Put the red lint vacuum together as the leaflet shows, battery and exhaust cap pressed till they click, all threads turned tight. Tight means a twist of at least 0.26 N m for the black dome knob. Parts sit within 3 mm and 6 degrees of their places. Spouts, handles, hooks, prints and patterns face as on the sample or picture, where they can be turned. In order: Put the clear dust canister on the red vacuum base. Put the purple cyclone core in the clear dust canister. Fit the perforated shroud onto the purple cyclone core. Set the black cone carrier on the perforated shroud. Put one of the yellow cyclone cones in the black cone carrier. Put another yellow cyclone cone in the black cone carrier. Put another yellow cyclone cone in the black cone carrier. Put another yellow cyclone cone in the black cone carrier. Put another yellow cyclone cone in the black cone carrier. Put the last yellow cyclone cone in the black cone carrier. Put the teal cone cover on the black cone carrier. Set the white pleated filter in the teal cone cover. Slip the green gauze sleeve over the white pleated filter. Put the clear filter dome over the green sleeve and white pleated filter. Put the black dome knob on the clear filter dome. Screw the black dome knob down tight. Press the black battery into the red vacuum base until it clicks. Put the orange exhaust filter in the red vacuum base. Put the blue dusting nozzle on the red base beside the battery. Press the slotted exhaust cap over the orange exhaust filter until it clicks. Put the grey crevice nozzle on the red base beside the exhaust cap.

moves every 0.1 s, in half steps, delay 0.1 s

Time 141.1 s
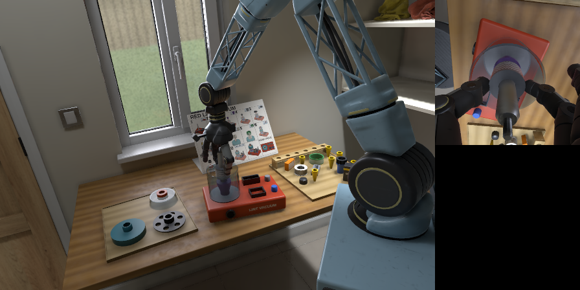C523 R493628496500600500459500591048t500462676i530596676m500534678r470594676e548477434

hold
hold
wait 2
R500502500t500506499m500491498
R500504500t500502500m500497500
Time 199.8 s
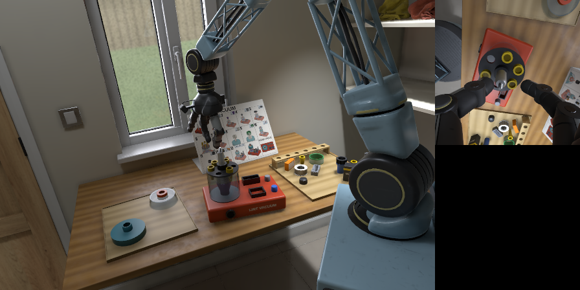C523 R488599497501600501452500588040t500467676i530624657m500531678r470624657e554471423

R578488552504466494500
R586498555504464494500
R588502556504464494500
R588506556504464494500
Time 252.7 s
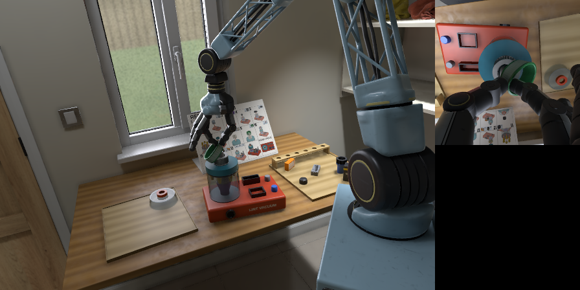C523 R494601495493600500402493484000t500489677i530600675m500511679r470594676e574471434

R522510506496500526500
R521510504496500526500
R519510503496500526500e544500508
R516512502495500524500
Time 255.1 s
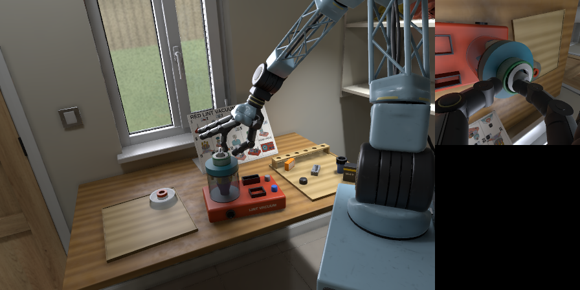C523 R503611497447585491416447486014t500480676i530625657m500518678r470623659e603476444

Rr500505496
Rr500505496
R500496500t500498500m500502500
R500482500501500497500t500494500m500506500r500500499
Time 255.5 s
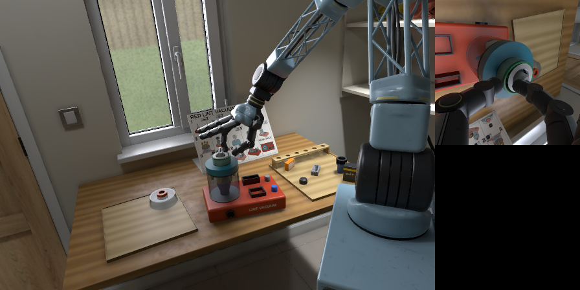C523 R503611497447585491416447486014t500480676i530625657m500518678r470625657e603476443

R496470500501500493500t500491500m500509500
R488468496502500484500t500489500m500511500r500502498e458478461
R479472496504500474500t500488500m500511500e447480466
R475476497506500467500t500487500m500512500e439486473
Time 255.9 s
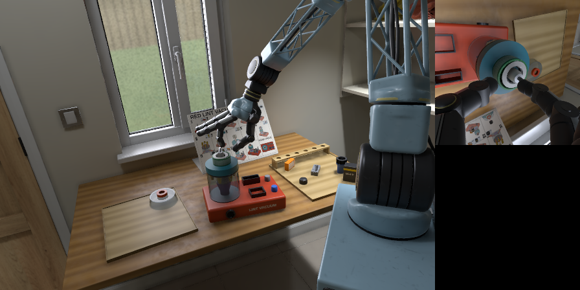C523 R502606497454589493413454486032t500472676i530625657m500527678r470621660e599473438

R474480496507500465500t500487500m500512500e439490484
R474482496506500463500t500487500m500512500e445498497
R474482496506500463500t500488500m500512500e447504509
R475484497507500465500t500488500m500511500e449508513
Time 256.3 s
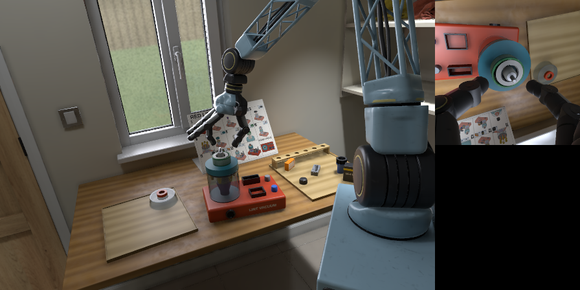C523 R497602496478598496404478484060t500457676i530625657m500541678r470623658e587471435

R477486497506500467500m500508500e450508514
R482494499505500476500e457508511
R489502500503498486500e467504505
R496504500501500493500
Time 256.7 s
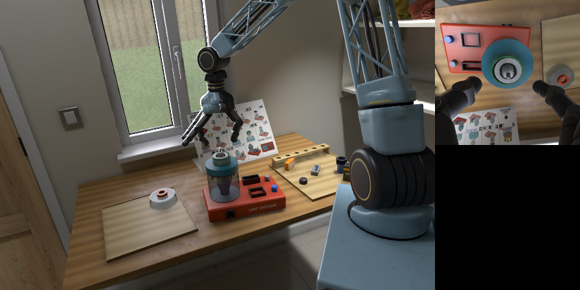C523 R494600496499600500401499484078t500448676i530625657m500550678r470623658e576473437

hold
R502500499500500500500
R502500499
hold
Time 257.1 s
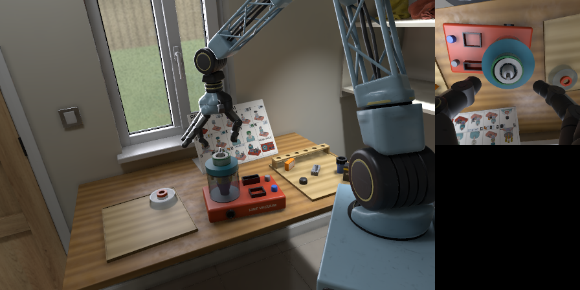C523 R494600496500600500401500484079t500448676i530625657m500550678r470623658e575473437

hold
hold
hold
R500514500
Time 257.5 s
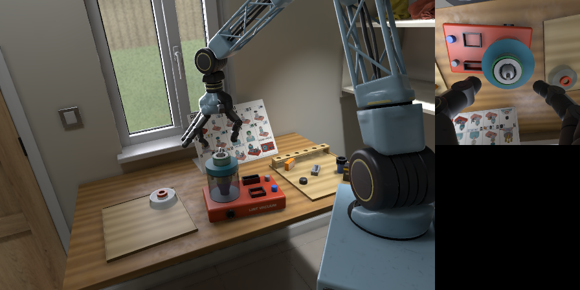C523 R494600496500600500401500484079t500448676i530625657m500550678r470623658e575473437

R499530498
R499542498
R499544498
R502544499
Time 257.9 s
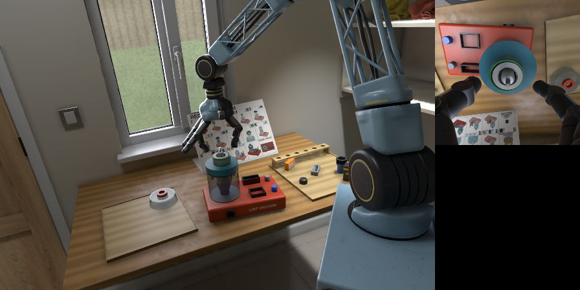C523 R493607495500600500401500484079t500448676i530625657m500550678r470623658e574474440

R500542500
R500538500
R500530500
R502516499
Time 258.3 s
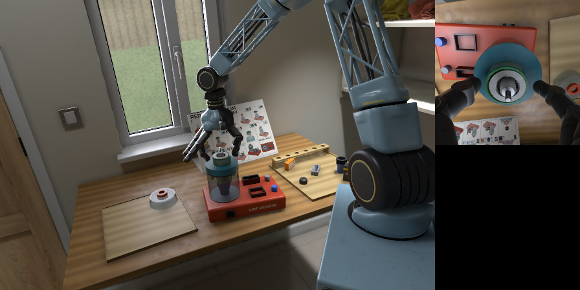C523 R493615495500600500401500484079t500448676i530625657m500550678r470623658e572477445

hold
hold
Rt500502500m500498500r500501498
Rt500505500m500495500
hold
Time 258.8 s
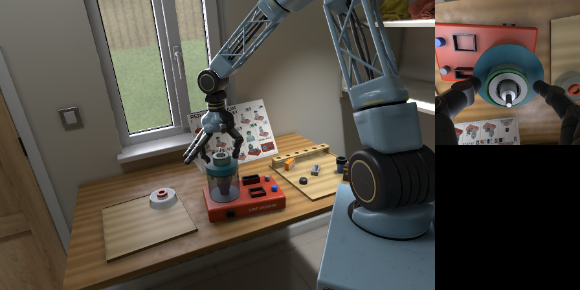C523 R494616495500600500401500484079t500448676i530625657m500550678r470623659e572477446

Rt500505500m500495500
Rt500505500m500495500
Rt500501500m500498500
Rt500505499i500498502m500493499r500504497
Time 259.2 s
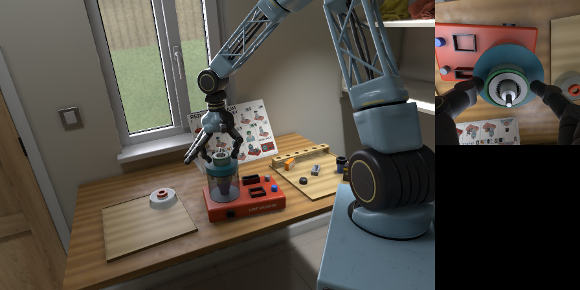C523 R494616495500600500401500484067t500453676i530625657m500544678r470619662e572477446

Rt500502500i500499500m500498500r500505495
Rt500503500m500496500r500505496
Rt500506499i500498502m500492499r500499500
Rt500506499i500495504m500491499r500492506
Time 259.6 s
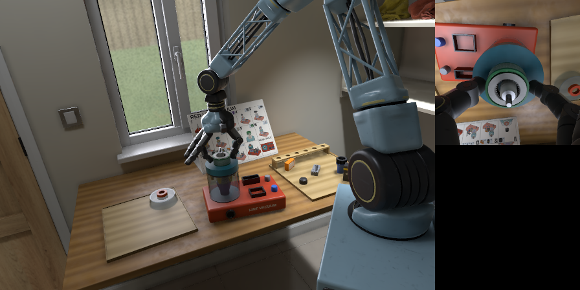C523 R494616495500600500401500484061t500456676i530621660m500541678r470623658e572477446

Ri500495504m500494499r500492506
R500500500r500492506
Rt500503500i500497502m500497500r500494504
Rt500502500i500499501m500498500
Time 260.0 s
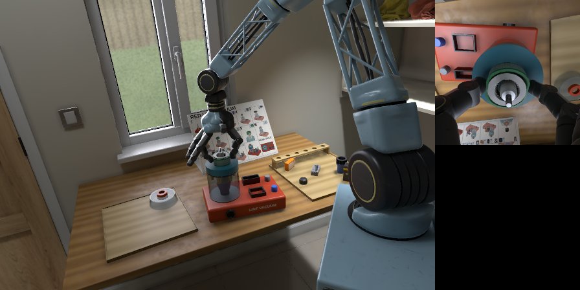C523 R494617495500600500401500484056t500458675i530616664m500538678r470616664e572477446

R500500500i500500499r500500501
Ri500501499m500498500r500503498
Rt500501500i500504496r500505497
Ri500508494m500499500r500504497
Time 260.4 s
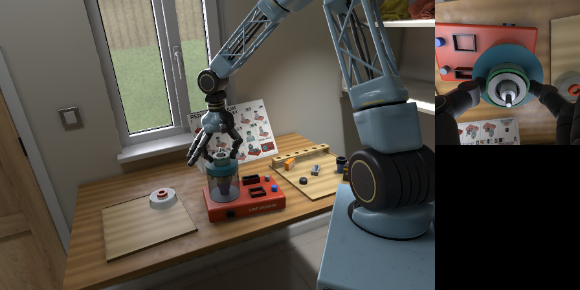C523 R494617495500600500401500484057t500458676i530612667m500539678r470614666e572477446

Rr500504497
Ri500508493r500503497
Ri500505496
R500498500t500499500i500505496m500501500r500503497
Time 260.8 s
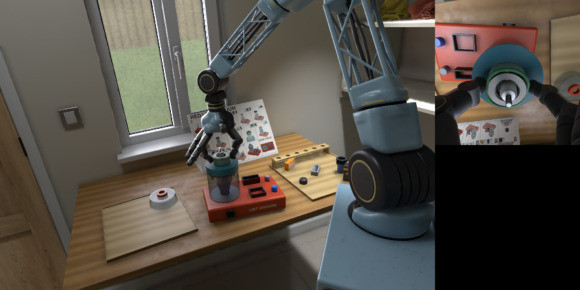C523 R494617495500600500401500484058t500458676i530618663m500539678r470618662e572477446

R500494500t500495500m500506500r500504497
Rt500492500i500505496m500509500r500505496
Ri500504496
Ri500503497
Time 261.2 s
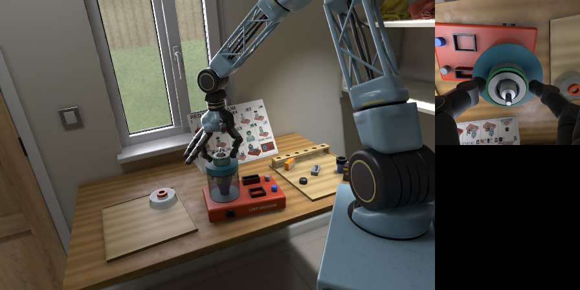C523 R494616495500600500401500484065t500455676i530622660m500544678r470623658e572477445

Rt500497500
hold
hold
R500478500t500498500m500501500
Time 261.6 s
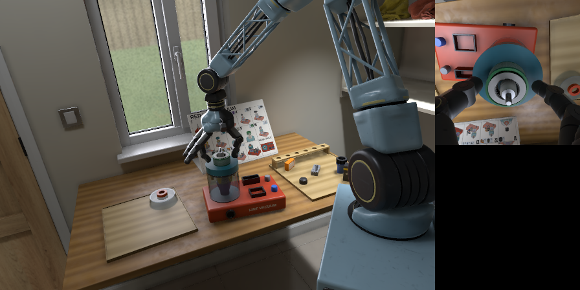C523 R493616495500600500401500484075t500450676i530625657m500548678r470624657e572477445

R498456501t500495500m500505500
R492432501t500492500m500508500
R480426504t500489500m500511500e510488476
R461434510t500488500m500512500
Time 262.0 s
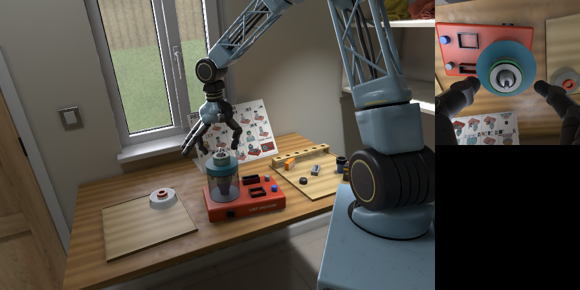C523 R492606496500600501401500484085t500445676i530625657m500553678r470624657e573475441

R442452516500502500500t500487500m500512500
R416476522500504500500t500487500m500512500
R400496525499506498500t500488500m500510500
R396516526t500492500
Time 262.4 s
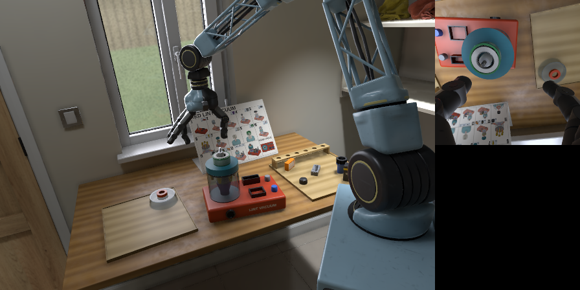C523 R476597500500600500401500486116t500429676i530625657m500569679r470624657e566479447

R400532525500504500500t500496500
R410548523501504502500e438554558
R418562521501504502500e439558556
R426580520
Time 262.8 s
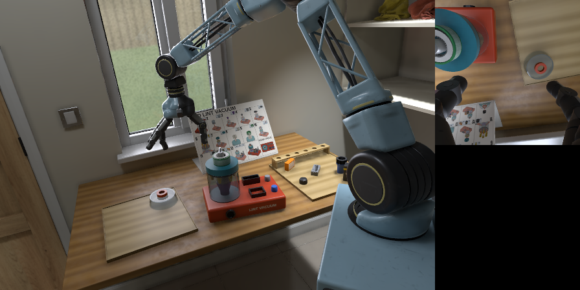C523 R459605504501600500401501489122t500426676i530625657m500572678r470624657e555487457

R433590515502502504500
R437598515502504504500
R440598516
R440600516501502502500
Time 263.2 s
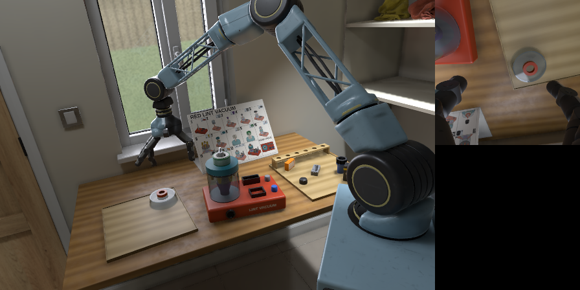C523 R445623508501600499400501492123t500426676i530625657m500572678r470624657e541501467

R439598515503502501500e438576534
R443594513e442576528
R449586513501502502500
R463566511
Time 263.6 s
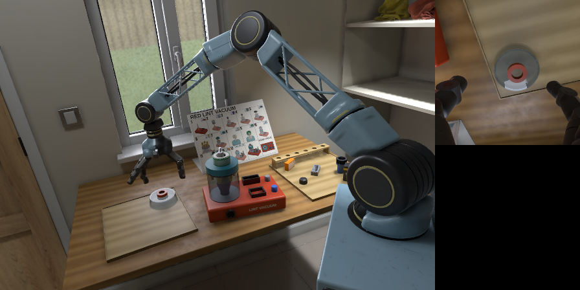C523 R431645511501600499400501493123t500426676i530625657m500572678r470624657e525521475

R477544507
R491522504
hold
hold
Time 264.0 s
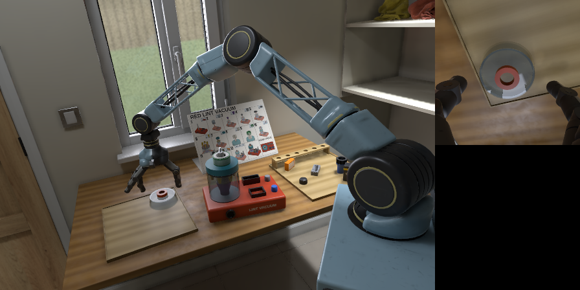C523 R428652512501600499400501493123t500426676i530625657m500572678r470624657e521525476

hold
hold
R502514499
R504528500
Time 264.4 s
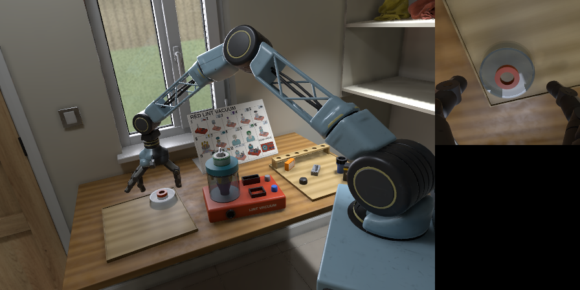C523 R428652512500600500400500493123t500426676i530625657m500572678r470624657e522525476

R503542501
R500546500t500504500m500499500
R499540498t500508500m500496500
R500530500t500511500m500493500
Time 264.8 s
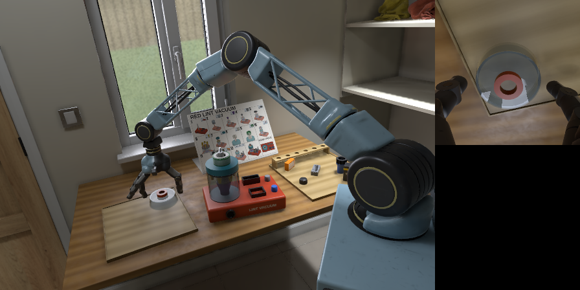C523 R428660512500600500400500493121t500427676i530625657m500572678r470624657e520529477

R502516499t500510500m500490500
Rt500507500m500490500
Rt500505500m500496500
R500498500t500495500i500499501r500499501
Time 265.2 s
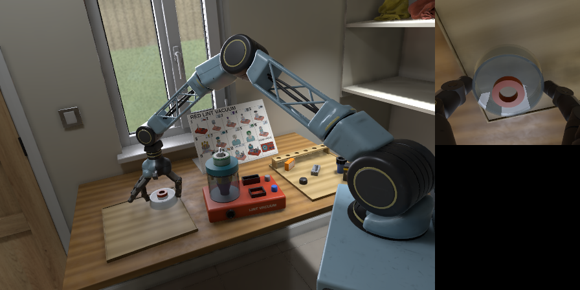C523 R428663512500600500400500493104t500436676i530625657m500564678r470624657e519531478

Rt500499501i500494505m500491501r500495505
Rt500504501i500493506m500485501r500493506
R502496499i500493506m500486500r500493506
R504480498t500512500i500492506m500484499r500492506
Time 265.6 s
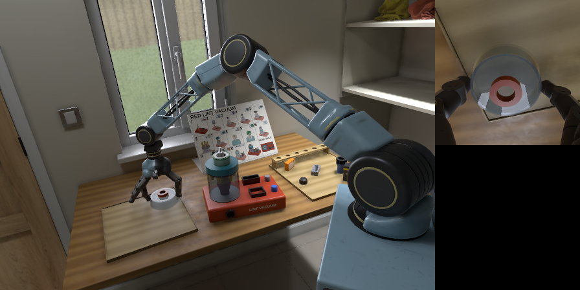C523 R428663512500600500400500493102t500433677i530620661m500560679r470620661e519531477

R508458499i500492506r500492506
R522430495500502500500t500513500i500492506r500492506
R537412491500504500500i500492505r500492505e548432486
R550400486500504500500t500511500i500492505m500484499r500492505
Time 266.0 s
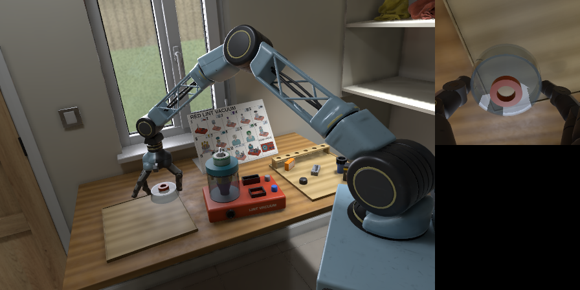C523 R431653512500600500400500494101t500435676i530611668m500560679r470611668e522525476

R555398486500504500500i500492505
R555398486500504500500i500492504r500494504
R557398485499504498500
R557396487499504498500
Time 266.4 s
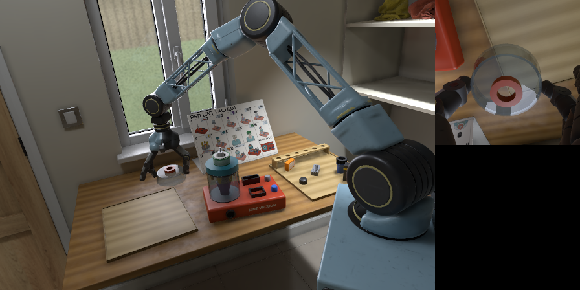C523 R443632509499600501400499497101t500435676i530601674m500560678r470603673e535508470

R557396485497504499500i500495502r500500499e563436463
R558400484497504499500e564440460
R563404485499504498500r500501499e561442455
R568414482499506498500r500496502
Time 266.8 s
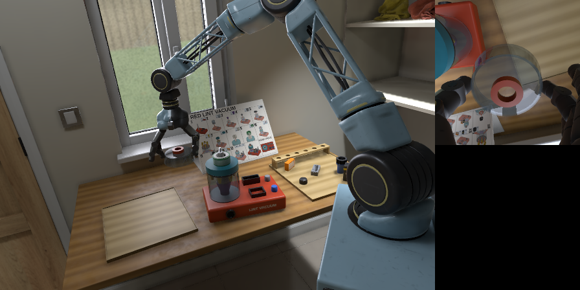C523 R455611505499600501400499500101t500435676i530596676m500560678r470601673e548493461

R577424481499506498500
R587438479497506499500
R596448475499508498500
R604458474499508498500r500498501
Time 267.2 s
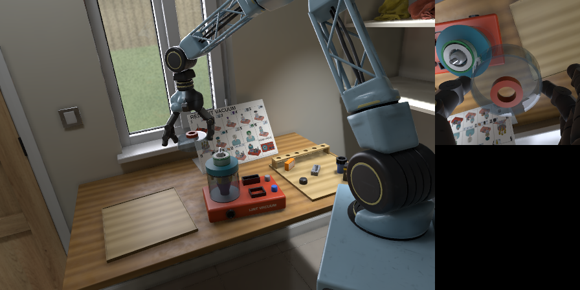C523 R474595501499600501400499505102t500435676i530595676m500560678r470598675e565478445

R603468472499508498500
R587492479497506499500
R561516485497504499500
R532534493
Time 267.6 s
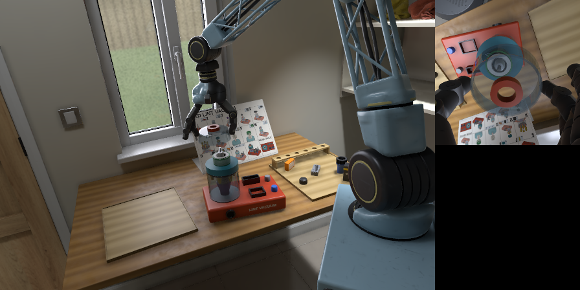C523 R492593496499600500400499509102t500435676i530595676m500560678r470596676e574471432

R512534497e502504516
R504522498
hold
hold
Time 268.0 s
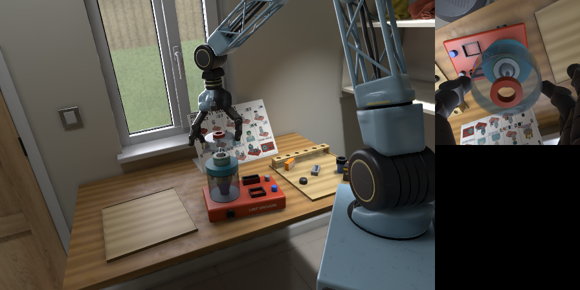C523 R493598495500600500400500509102t500435676i530595676m500560678r470596676e574471434

hold
R498512501
R496526502
R496532502
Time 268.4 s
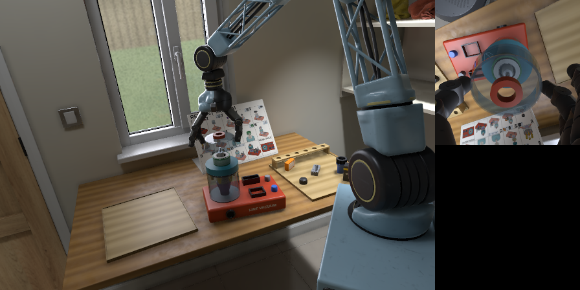C523 R493599495500600500400500509102t500435676i530595676m500560678r470596676e574472434

R498530501
R500528500
R499526498
R500524500
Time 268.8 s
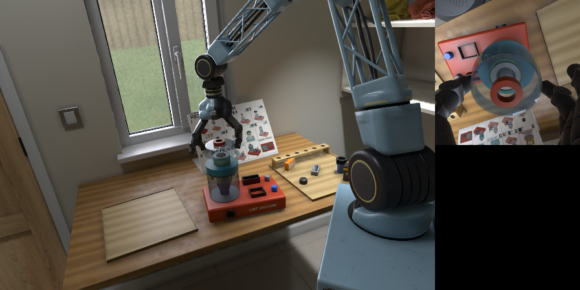C523 R493606495500600500400500509102t500435676i530595676m500560678r470596676e572474439

R500522500
R502522499
R502522499
R500520500
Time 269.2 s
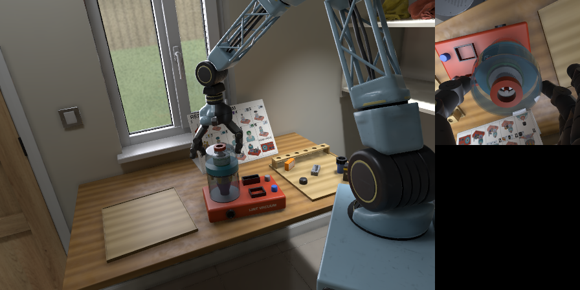C523 R493611495500600500400500509102t500435676i530595676m500560678r470596676e571475441

R498520501
hold
hold
R502498499
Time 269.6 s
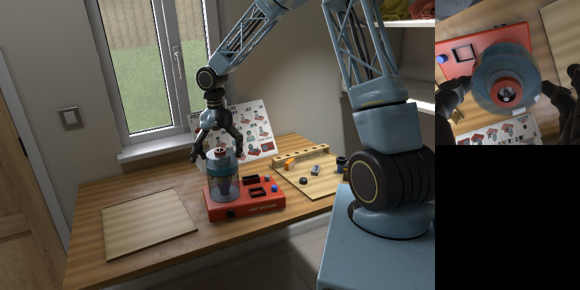C523 R493614495500600500400500509102t500435676i530595676m500560678r470596676e570476443

hold
R500500500t500509500m500488500
R500502500t500503500m500496500
R500506500t500499500m500501500
hold
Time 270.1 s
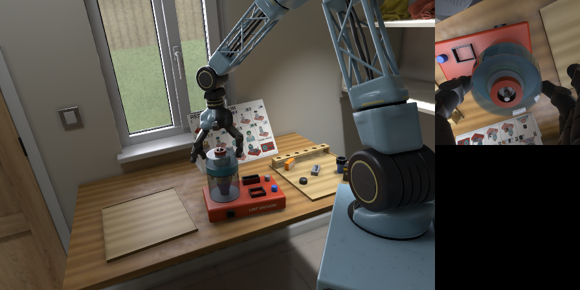C523 R493614495500600500400500509102t500434676i530595676m500560678r470596676e570476443

Rt500499500
Rt500499500m500501500
Rt500499500
hold
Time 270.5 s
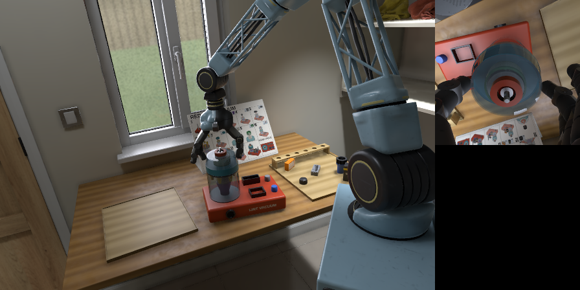C523 R493615495500600500400500509105t500433676i530595676m500562678r470596676e570476443

hold
Rt500496500i500514493m500504500r500514492
Rt500494500i500520489m500507500r500520488
Rt500494500i500522486r500520487
Ri500515489r500515489
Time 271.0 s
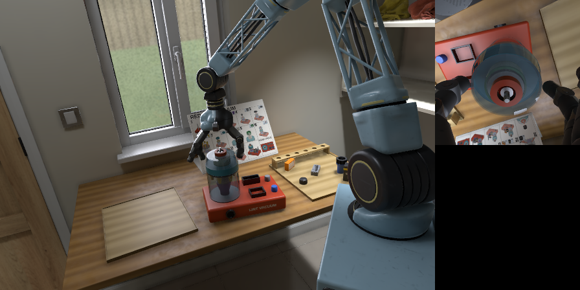C523 R493615495500600500400500509114t500429676i530609669m500567678r470610668e570476443

Rt500498500i500511491r500510492
Rt500501500i500507494r500507494
R500496500i500505496
R500482500t500503500r500503498
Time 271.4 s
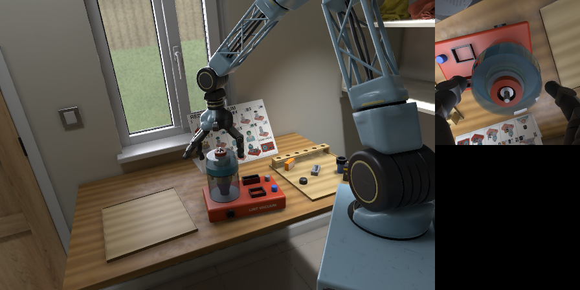C523 R493615495500600500400500509119t500426676i530623658m500569678r470623659e570476443

R503464501
R514446503500504500500t500501500
R527442508500506500500
R548450517499510498500
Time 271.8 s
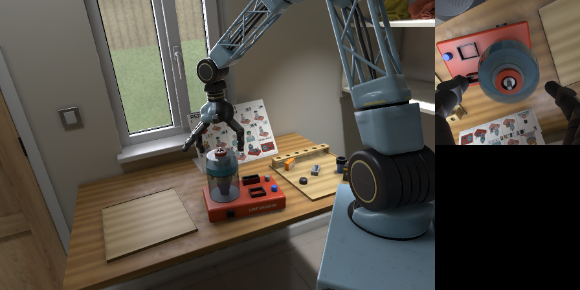C523 R496605496500600500401500512117t500428676i530625657m500569678r470625657e573473437

R566468524499514498500t500501500m500498500e533484469
R587486531500520500500t500505500m500495500e534488473
R599498535500522500500t500508500m500491500e531490476
R603508535499522498500t500511500m500489500e527492482
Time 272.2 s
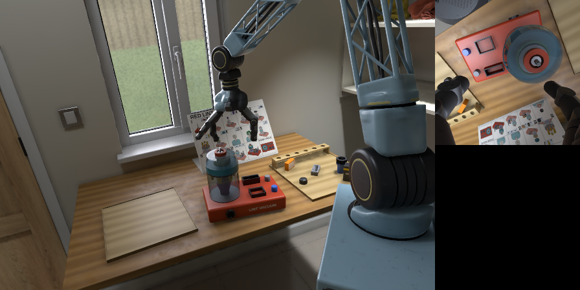C523 R510601501500600500402499522112t500430676i530625657m500566678r470625657e578470432

R598516533499520498500t500509500m500489500
R594526532500520500500t500507500m500489500
R591536531500520500500t500506500m500488500
R586546529499520498500t500506500m500488500
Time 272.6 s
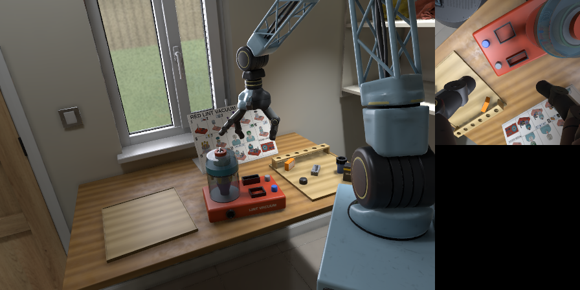C523 R530605508499600500407499537090t500440676i530625657m500553678r470625657e583469429

R581556527501518497500t500507500m500488500
R575566525502516499500t500508500m500488500
R574572526502514499500t500509500m500495500
R571580525500514500500t500510500m500495500
